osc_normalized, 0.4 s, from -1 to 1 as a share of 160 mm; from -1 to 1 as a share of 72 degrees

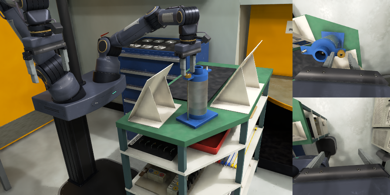R 344 -402 1217, 0 0 -100, 0 -100 0, 110. L 610 61 1107, 0 0 -100, -32 -95 0, 44. Base. Camera 1024 -864 1453, -52 75 -42, 84 54 -7

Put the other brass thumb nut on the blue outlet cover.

[-0.001, -0.002, -0.001, 0.000, 0.000, 0.000, -1.00, -0.159, 0.146, 0.192, 0.000, 0.000, 0.239, 0.12, 0.000, 0.000, 0.000]
